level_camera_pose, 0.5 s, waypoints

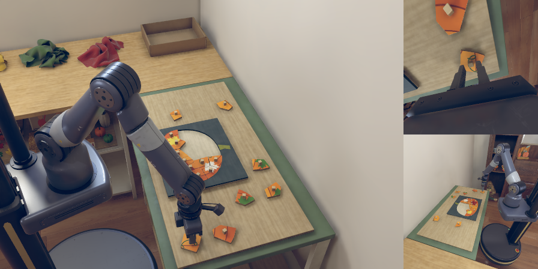R -37 1058 698, 0 100 0, 24 0 -97, 27. Base. Camera 1915, 0 67 74, 100 0 0
R491765425500600500524500403027 B500500500

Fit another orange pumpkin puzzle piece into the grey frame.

R491770425
